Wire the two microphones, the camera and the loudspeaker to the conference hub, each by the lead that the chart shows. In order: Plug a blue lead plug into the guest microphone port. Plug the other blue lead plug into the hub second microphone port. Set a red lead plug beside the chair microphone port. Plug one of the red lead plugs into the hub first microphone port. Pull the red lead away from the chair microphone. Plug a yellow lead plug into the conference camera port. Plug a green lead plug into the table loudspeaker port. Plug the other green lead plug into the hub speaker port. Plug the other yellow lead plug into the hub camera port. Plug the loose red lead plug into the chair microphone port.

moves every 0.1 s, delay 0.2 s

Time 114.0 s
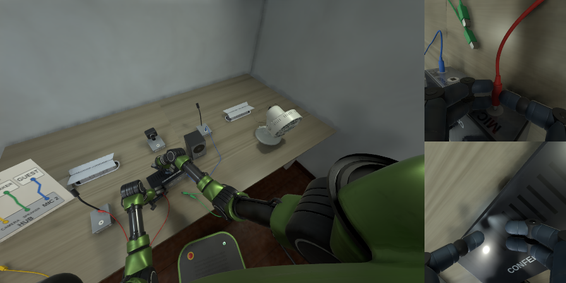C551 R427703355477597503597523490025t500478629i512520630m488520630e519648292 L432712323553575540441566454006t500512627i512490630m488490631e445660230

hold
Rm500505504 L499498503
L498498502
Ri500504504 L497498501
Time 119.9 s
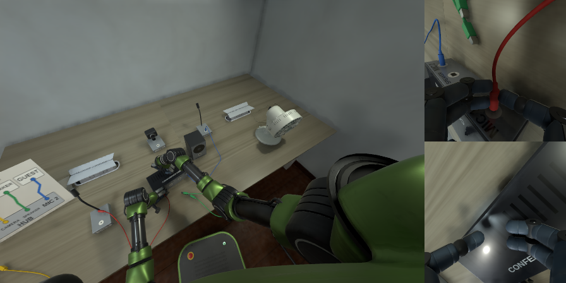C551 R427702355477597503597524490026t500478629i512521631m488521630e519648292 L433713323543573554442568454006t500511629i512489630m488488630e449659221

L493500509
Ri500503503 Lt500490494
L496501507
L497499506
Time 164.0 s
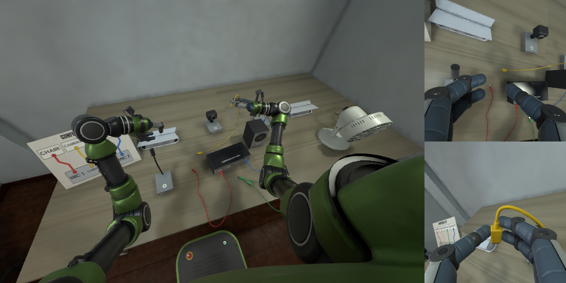C551 R533615410418513556556539573009t500487644i512511646m488514646e567641312 L442613353514585550589467531026t500522646i512479646m488479647e432645276

R490527506499505500500
R487536509499507499500
R484542512500508497500
R482545515500509495500
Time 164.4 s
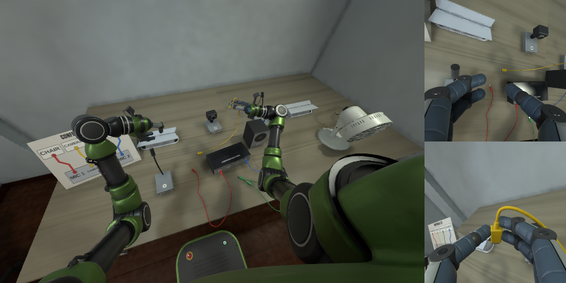C551 R530623413421514560560540570009t500487644i512511646m488514646e564643309 L442613353514585550589467531026t500522646i512479646m488479647e432645276

R480544518501510494500
R479542520501510492500
R478541522502511490500
R478539524503511487500
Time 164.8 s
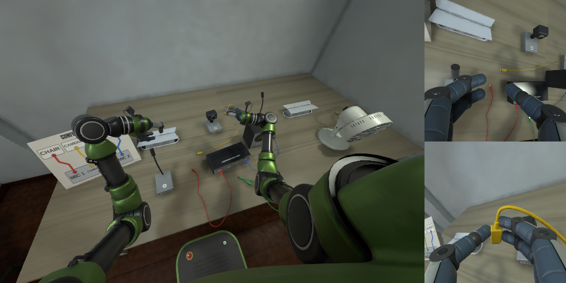C551 R524639419429518568569537562009t500487644i512511646m488514646e560646307 L443613353514585550589467531026t500522646i512479646m488479647e432645276

R478539525504512485500
R479539525505511484500
R481540524506511483500
R483542522506511483500
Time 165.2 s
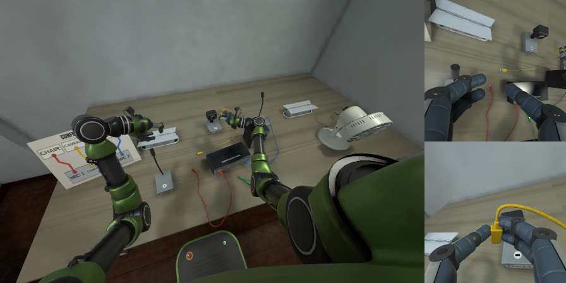C551 R517654428442525578582522553009t500487644i512511646m488514646e556645308 L443613353514585550589467531026t500522646i512479646m488479647e432645276

R486543519505511483500
R489541515504509485500
R492536511503507487500
R495527507503505491500
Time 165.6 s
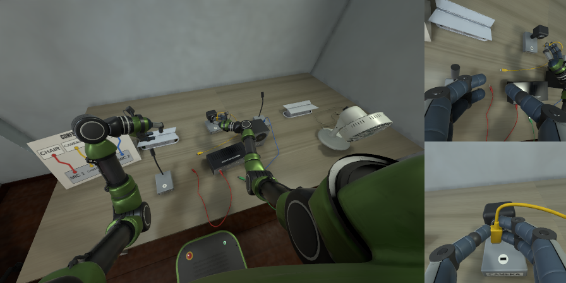C551 R511670437459529586590501543009t500487644i512511646m488514646e551644310 L443613353514585550589467531026t500522646i512479646m488479647e432645276

R497518504502503493500
R499509502
R499503500
hold
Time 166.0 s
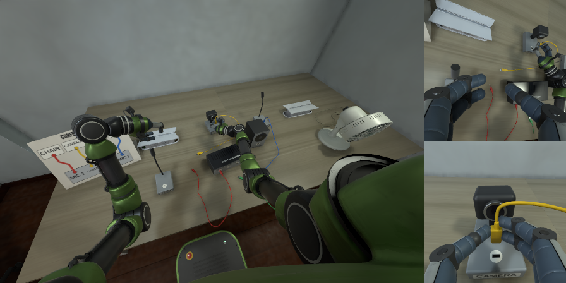C551 R510680440467531589592490538009t500487644i512511646m488514646e549643312 L443613353514585550589467531026t500522646i512479646m488479647e432645276

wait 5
R499498499
hold
hold
hold
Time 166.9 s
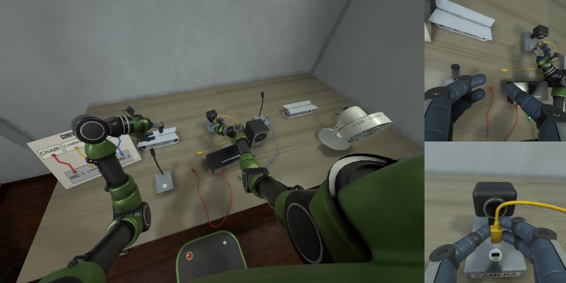C551 R509680440467531589592489538009t500487644i512511646m488514646e549643312 L443613353514585550589466531026t500522646i512479646m488479647e432645276

R501503497501502500500
R502507494502503501500
R503512492503504501500
R503514492503504501500
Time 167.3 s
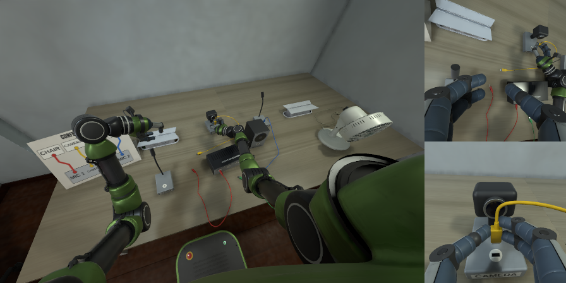C551 R509681439469530590593489536009t500487644i512511646m488514646e549643311 L443613353514585550589466531026t500522646i512479646m488479647e432645276

R501512496
R500510500501502500500
R499507502
R499507502
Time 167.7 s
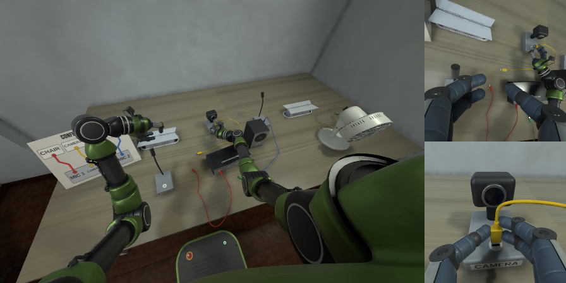C551 R510686438472528592594489532009t500487644i512511646m488514646e548644309 L443613353514585550589466531026t500522646i512479646m488479647e432645276

R500505501
R500504499
hold
R500503498
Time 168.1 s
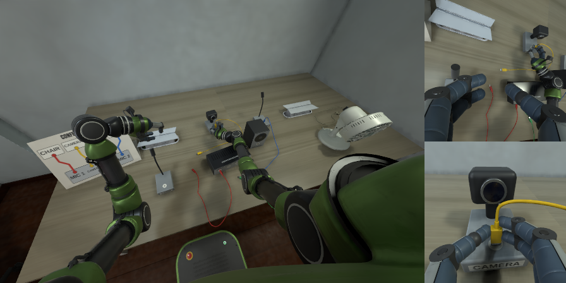C551 R510688439472527592594489532009t500487644i512512646m488514646e548643311 L443613353514585550589466531026t500522646i512479646m488479647e432645276

hold
hold
hold
R500505498501499500500t500514494i500489495m500489496
R501507498t500518491i500486493m500485494
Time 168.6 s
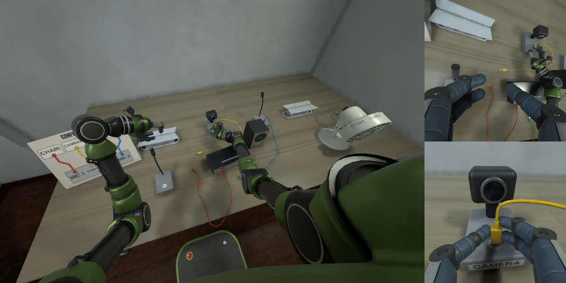C551 R510688439472527592594489532009t500487644i512512646m488514646e548643311 L443613353514585550589466531026t500522646i512479646m488479647e432645276

R501509498502499501500t500519491i500485493
R501509498502499500500
R501509497501499500500
R501508496
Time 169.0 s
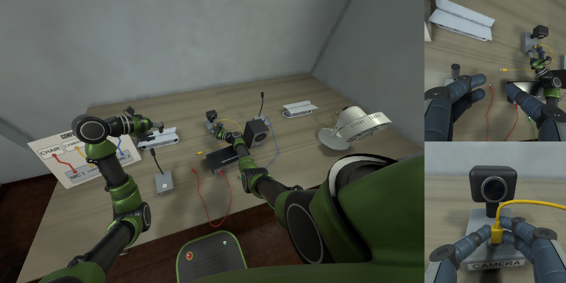C551 R510689440471524593594488532007t500488644i512511646m488514646e548642313 L443613353514585550589466531026t500522646i512479646m488479647e432645276

R501508497
R501507499
R500505501
R499504500
